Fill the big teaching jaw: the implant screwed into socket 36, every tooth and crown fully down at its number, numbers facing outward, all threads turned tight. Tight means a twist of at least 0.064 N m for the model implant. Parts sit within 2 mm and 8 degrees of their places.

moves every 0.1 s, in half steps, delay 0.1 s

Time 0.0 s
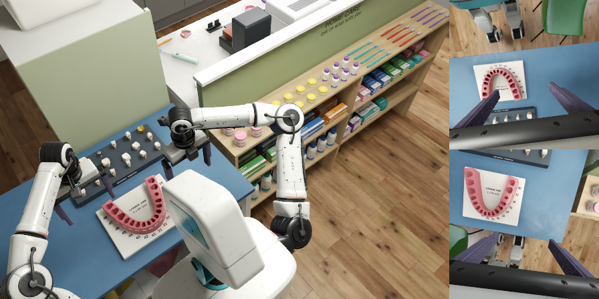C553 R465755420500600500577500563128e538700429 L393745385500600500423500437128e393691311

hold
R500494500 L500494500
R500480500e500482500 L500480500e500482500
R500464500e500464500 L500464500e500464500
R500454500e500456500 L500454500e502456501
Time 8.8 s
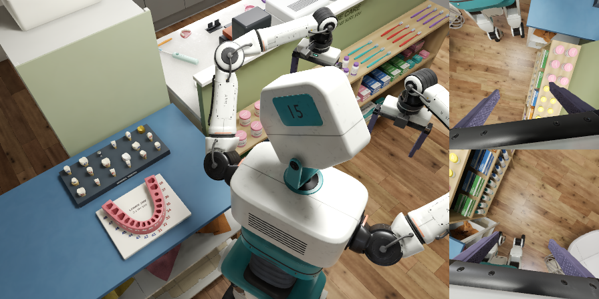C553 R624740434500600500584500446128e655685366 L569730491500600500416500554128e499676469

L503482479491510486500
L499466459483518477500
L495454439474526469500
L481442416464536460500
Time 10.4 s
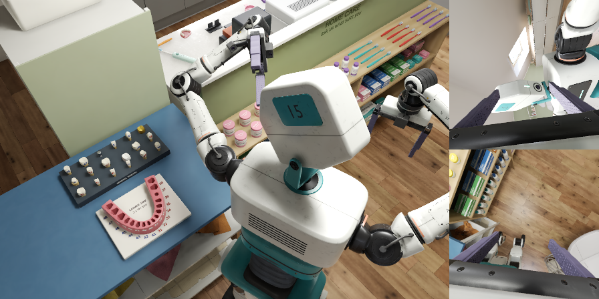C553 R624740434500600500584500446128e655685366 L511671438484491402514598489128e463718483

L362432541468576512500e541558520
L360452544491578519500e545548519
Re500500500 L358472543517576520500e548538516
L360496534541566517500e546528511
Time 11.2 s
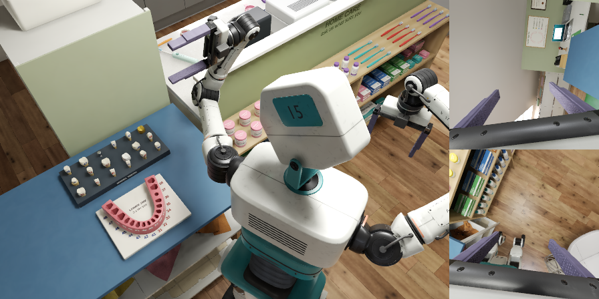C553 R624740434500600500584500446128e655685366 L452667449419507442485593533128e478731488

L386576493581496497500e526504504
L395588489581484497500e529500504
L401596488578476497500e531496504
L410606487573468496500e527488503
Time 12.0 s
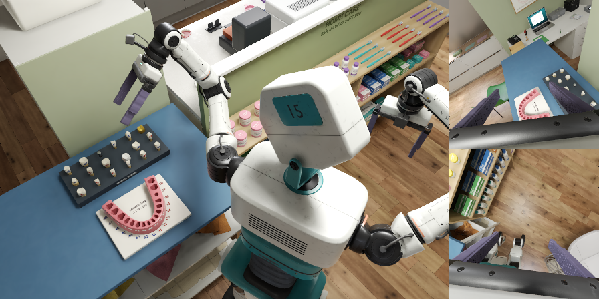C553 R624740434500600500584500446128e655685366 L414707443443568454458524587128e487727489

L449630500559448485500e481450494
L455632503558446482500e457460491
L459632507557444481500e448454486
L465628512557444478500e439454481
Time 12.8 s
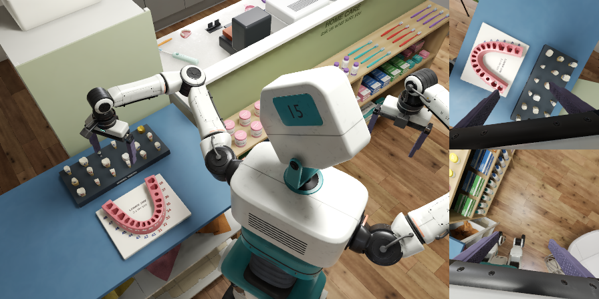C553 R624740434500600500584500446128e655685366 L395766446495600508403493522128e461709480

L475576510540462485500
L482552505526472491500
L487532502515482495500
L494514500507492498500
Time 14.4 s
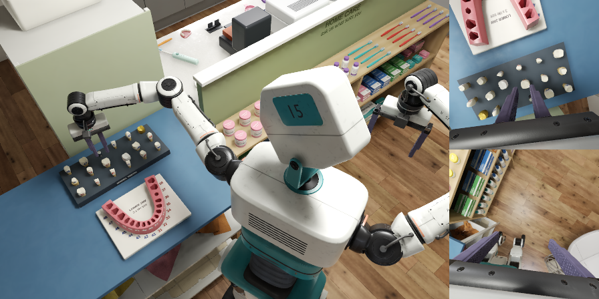C553 R624740434500600500584500446128e655685366 L373781467500600501413500451030e449714475

L454538558500462500500
L467532540503472500500
L479520524504482501500
L489510512
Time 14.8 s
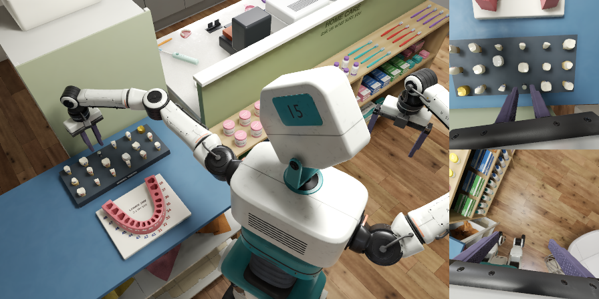C553 R624740434500600500584500446128e655685366 L364788478501600499429500430030e438720467

hold
hold
hold
L499514499
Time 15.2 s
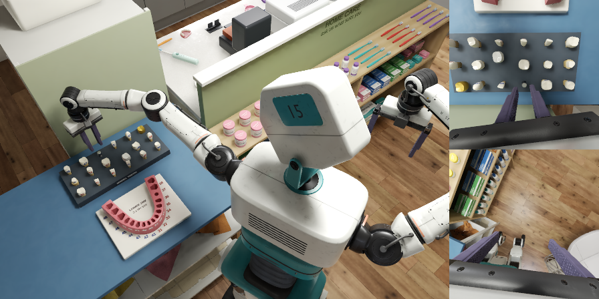C553 R624740434500600500584500446128e655685366 L363788479500600500430500429030e437720466

L500530497
L500540497
L499542499
L500534500
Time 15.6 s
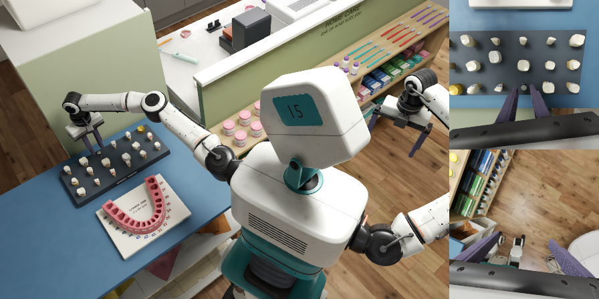C553 R624740434500600500584500446128e655685366 L363795479500600500430500429030e437722466

L500522500
L500514500
L500508500500500500470
L500504500
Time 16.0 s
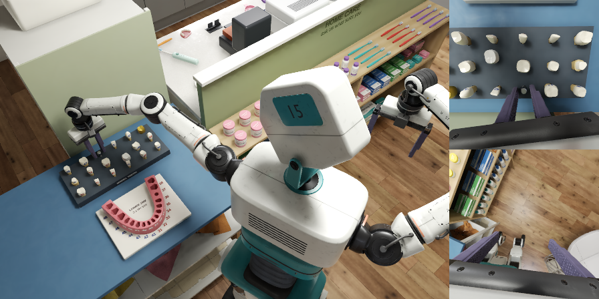C553 R624740434500600500584500446128e655685366 L363800479500600500430500429030e437723466

hold
hold
hold
hold
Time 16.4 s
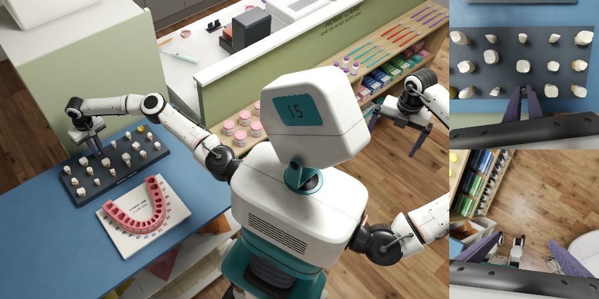C553 R624740434500600500584500446128e655685366 L363800479500600500430500429014e437723466

L500498500
L500488500
L500472500
L500448500
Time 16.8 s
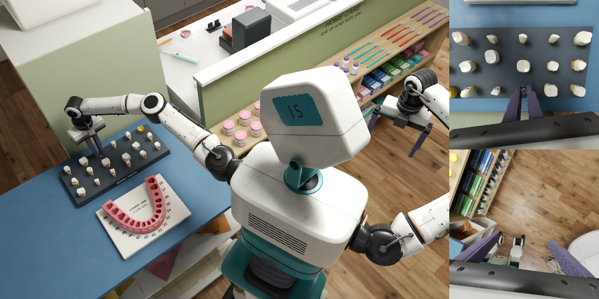C553 R624740434500600500584500446128e655685366 L363797479500600500430500429013e437722466

L501430499
L507420495500496500500
L513422488500492500500
L531438477500486500500
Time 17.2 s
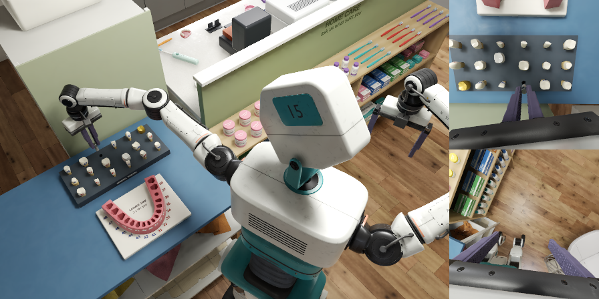C553 R624740434500600500584500446128e655685366 L364783478500600500431500427013e438719467

L547460462500478500500
L566480446499468499500
L582496434497462497500e569496545
L592502426497458497500
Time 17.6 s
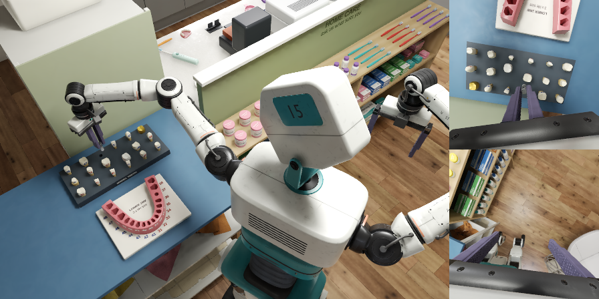C553 R624740434500600500584500446128e655685366 L378775467499600501450500414014e453714477

L595502426498458496500
L595502426498456496500
L593502425497456497500
L595504423497456497500
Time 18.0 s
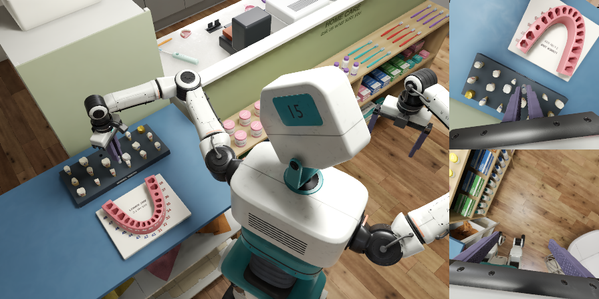C553 R624740434500600500584500446128e655685366 L395776453499600501476501403014e463714482

L595508423498456496500
L592516426500456497500
L588526428499458499500
L578532436497464497500
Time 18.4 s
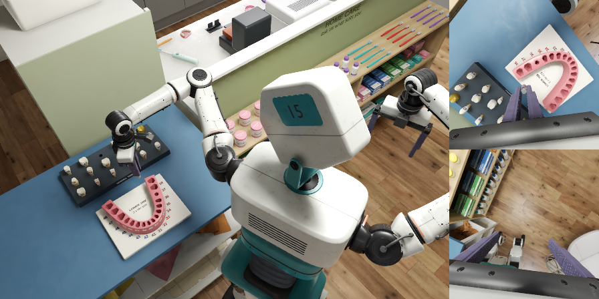C553 R624740434500600500584500446128e655685366 L417779436498600501512501401014e474715486

L565534448497470497500
L545526465497480497500
L527516479499488499500
L512508489
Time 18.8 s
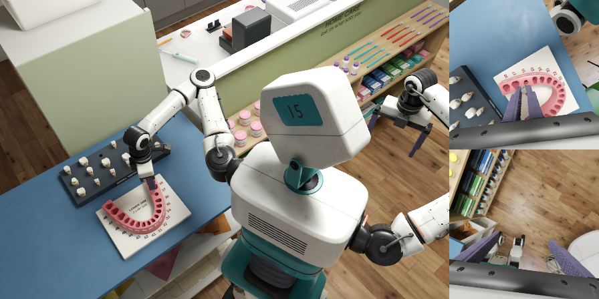C553 R624740434500600500584500446128e655685366 L428784428499600500528500404014e475716486

hold
hold
hold
L500504500500500497500
L500510500
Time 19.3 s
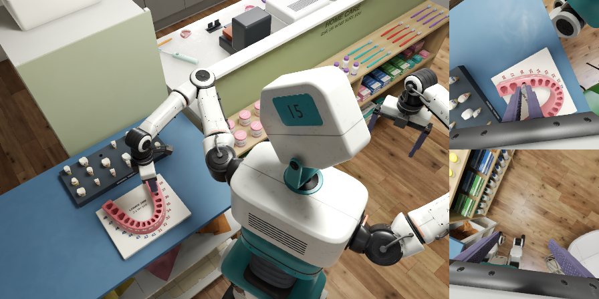C553 R624740434500600500584500446128e655685366 L428785427499600500528500404014e475716486

L500514500
L500516500
L500520500
L500524500
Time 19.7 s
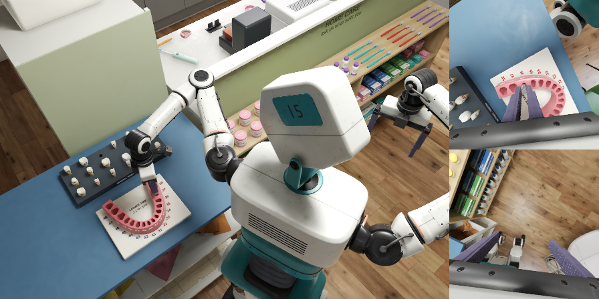C553 R624740434500600500584500446128e655685366 L428788427501600500528500404014e474716486

L500520500
L500514500
L500510500
L500508500
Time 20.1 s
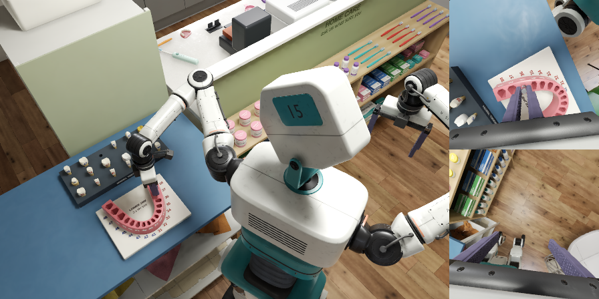C553 R624740434500600500584500446128e655685366 L428792427501600500528500404014e474717486

hold
hold
hold
L500504500500544500500
L500504500500588500500
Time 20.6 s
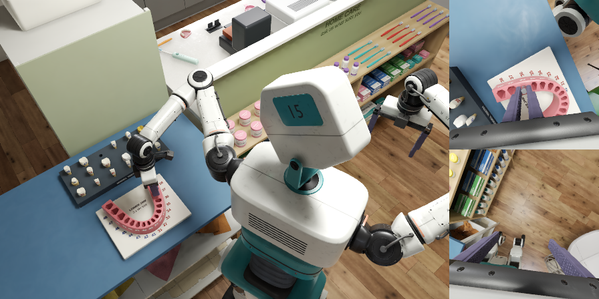C553 R624740434500600500584500446128e655685366 L428792427500600500528500404014e474717486

L500504500500606500500e499500499
L500504500500608500500
L500504500500606500500
L500504500500606500500
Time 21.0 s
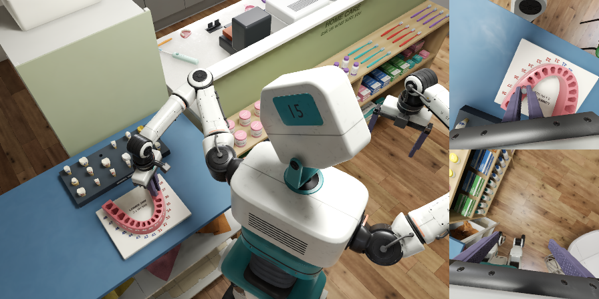C553 R624740434500600500584500446128e655685366 L428792427500600500458500409014e474716486

L499504499499608499500
L499504499499608499500
L499504499500608500500
L500504500500608500500
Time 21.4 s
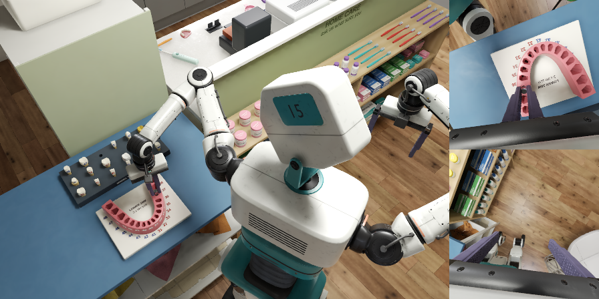C553 R624740434500600500584500446128e655685366 L428792427500600499403500476014e474713486

L500504500500608500500
L499504499500608500500
L499504499500606500500
L499504499500606500500
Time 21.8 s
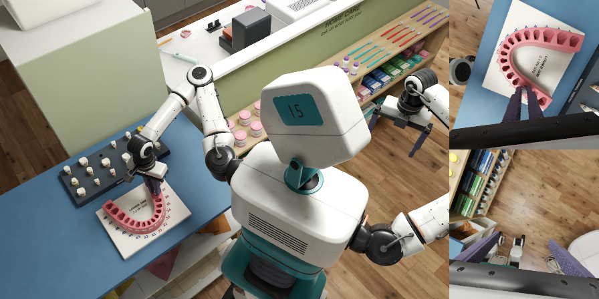C553 R624740434500600500584500446128e655685366 L428792427500600500415500553014e474711485

L500504500500608500500
L500504500500608500500
L500504500500608500500
L500502500500608500500
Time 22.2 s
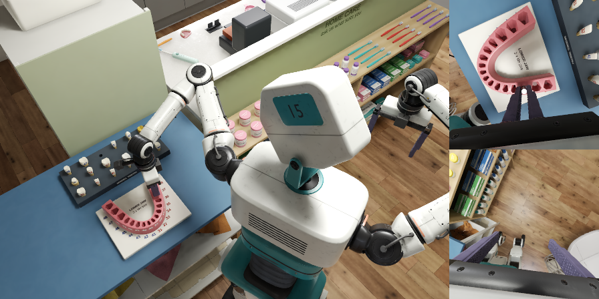C553 R624740434500600500584500446128e655685366 L428793427500600500479500598014e474708485

L500502500500608500500e499498499
L500502500500606500500
L500502500500606500500
L500502500500608500500
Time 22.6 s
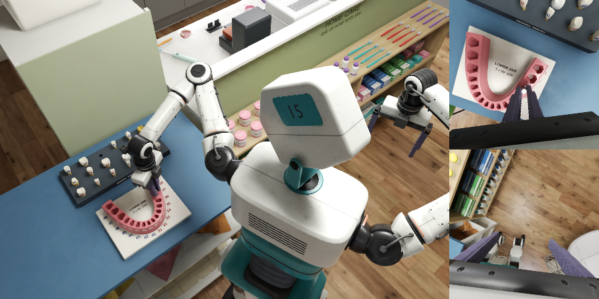C553 R624740434500600500584500446128e655685366 L428793427500600500555500583014e474707484

L500502500500608500500
L500502500500606500500
L500502500500606500500
L500502500500600500500
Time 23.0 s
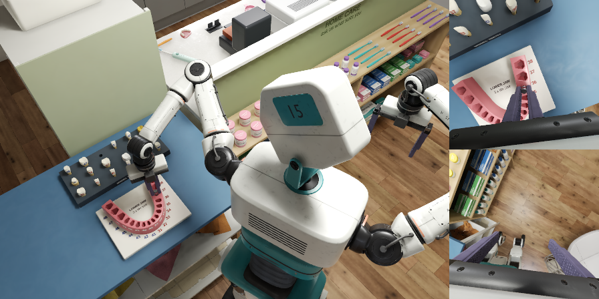C553 R624740434500600500584500446128e655685366 L428793427500600501596500528014e473704483

L500502500500564500500
hold
L500502500500504500500
hold
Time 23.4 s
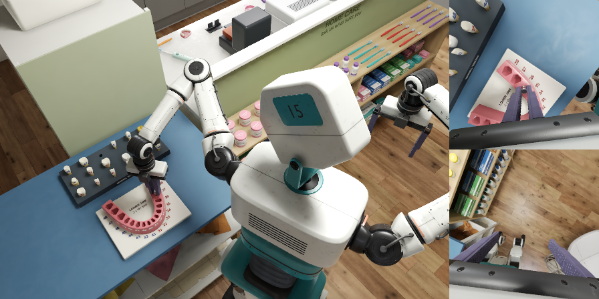C553 R624740434500600500584500446128e655685366 L428793427500600500598500480014e473702483

L500502500500500500511
hold
hold
hold
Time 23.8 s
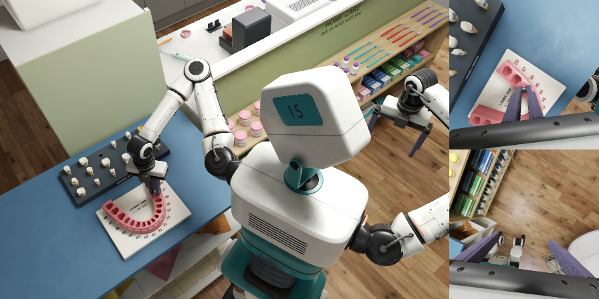C553 R624740434500600500584500446128e655685366 L428793427500600500598500480025e473702483

L500500500500492500500
L500500500500456500500
L499500499500416500500
L499500499500396500500
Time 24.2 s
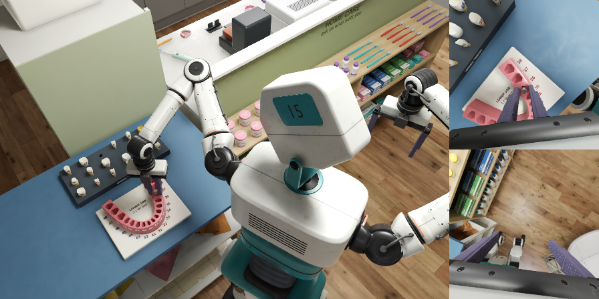C553 R624740434500600500584500446128e655685366 L428793427500600500599500512025e473704483

L499500501500394500500
L500500500500394500500
L500500500500394500500e503516505
L500500500500394500500
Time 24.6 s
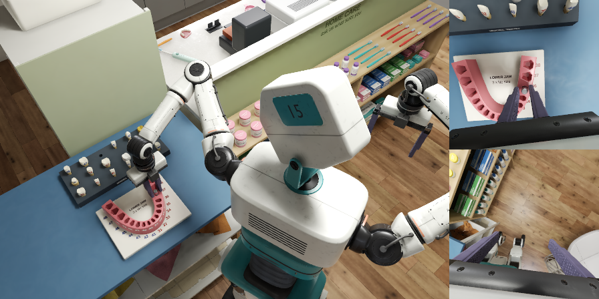C553 R624740434500600500584500446128e655685366 L428793427500600500568500574025e473705484

L500500500500394500500
L500500500500394500500
L500500500500394500500
L500500500499394501500
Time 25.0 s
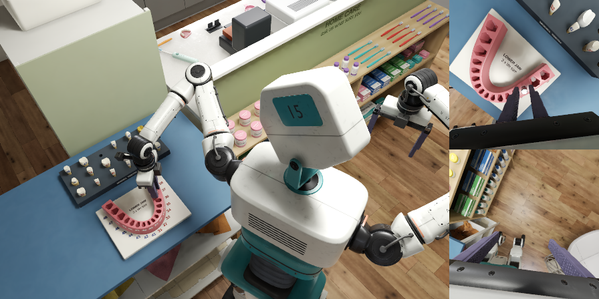C553 R624740434500600500584500446128e655685366 L428793427500600500494500600025e474708484

L500500500499394501500
L500500500500394500500
L500500500500394500500
L500500500500394500500
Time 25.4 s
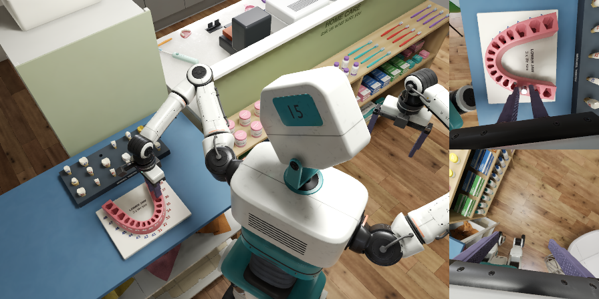C553 R624740434500600500584500446128e655685366 L428793427500600499424500566025e474710485

L500500500500394500500
L500500500500394500500
L500500500500394500500
L500500500500394500500
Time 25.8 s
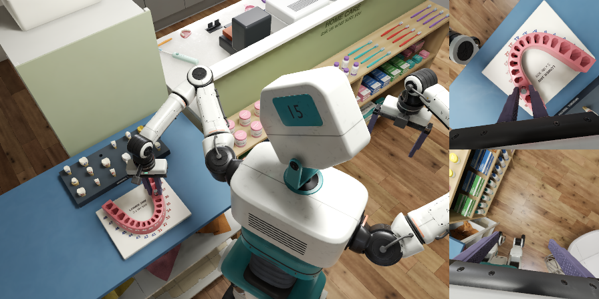C553 R624740434500600500584500446128e655685366 L428793427500600499400500492025e474712486

L500500500500394500500
L500500500500394500500e497516503
L500500500500394500500
L500502500500394500500
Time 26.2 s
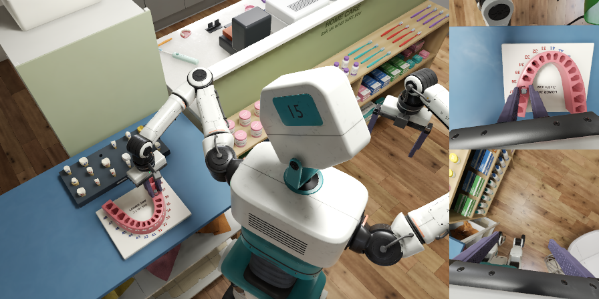C553 R624740434500600500584500446128e655685366 L428793427501600499445500417025e474716486

L500502500501394501500
L500500500501394501500
L500498500500402500500
L500500500500438500500
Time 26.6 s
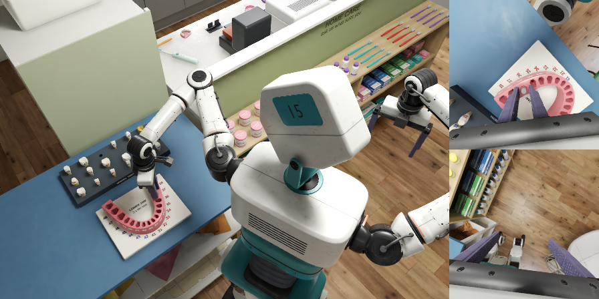C553 R624740434500600500584500446128e655685366 L428793427500600500519500402025e474717486

L500500500500478500500
hold
L500500500500500500475
hold
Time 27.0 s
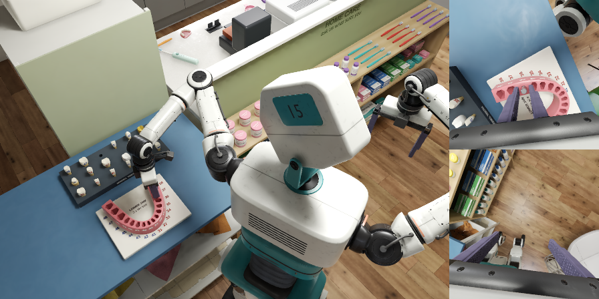C553 R624740434500600500584500446128e655685366 L428793427500600500529500404025e474717486

hold
hold
L500500500501508499500
L500500500500546500500
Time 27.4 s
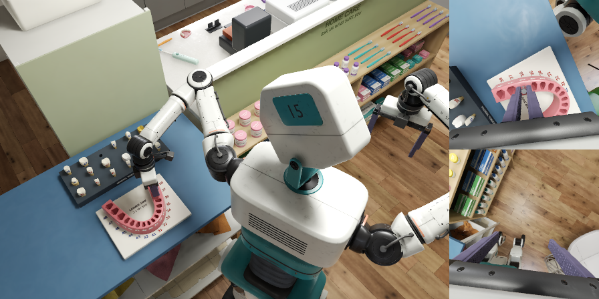C553 R624740434500600500584500446128e655685366 L428793427500600500528500404013e474717486

L500500500500584500500
L500500500500602500500
L500500500500606500500
L501500499500606500500e503496500
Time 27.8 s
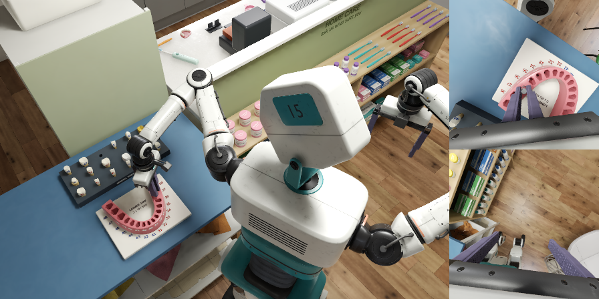C553 R624740434500600500584500446128e655685366 L428793427501600500458500409013e473715486

L501500499500606500500
L501500499500606500500
L500500497500606500500
L500500497500606500500
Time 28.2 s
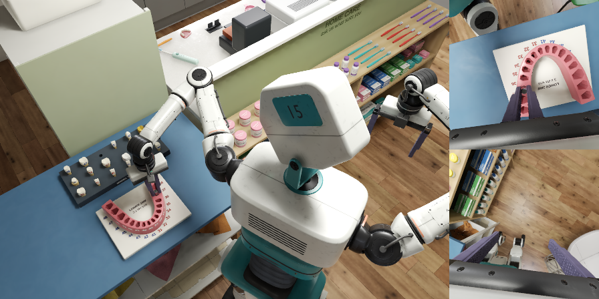C553 R624740434500600500584500446128e655685366 L428793427500600500406500467014e474713486

L499500499499606501500
L499500499499606501500e504498501
L499500499499606501500
L499500499499606501500
